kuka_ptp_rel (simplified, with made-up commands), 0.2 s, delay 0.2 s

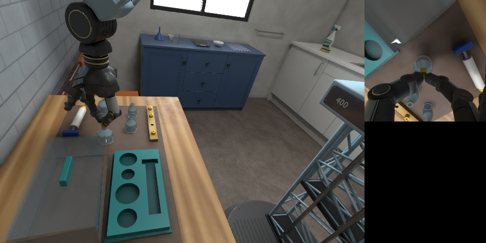R joints 5 55 -13 83 14 42 11, 823 -189 107, 3 -2 -100, 82 -57 4, 1, tips 0 -16 175, 30 115 166, 0 9 177, -30 117 163. Torso joints 637. Camera 683 320 486, -18 -79 -59, -98 12 14

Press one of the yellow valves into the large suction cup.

PTP_REL {A1 0.15, A2 0.86, A3 0.19, A4 -0.22, A5 0.11, A6 -0.67, A7 -0.08}
GRIP(25.5)
SET_thumb({thumb_x 0.0, thumb_y 1.1, thumb_z 0.1})
SET_index({index_x 0.0, index_y 1.1, index_z -0.7})
SET_ring({ring_x 0.0, ring_y 1.1, ring_z -1.2})
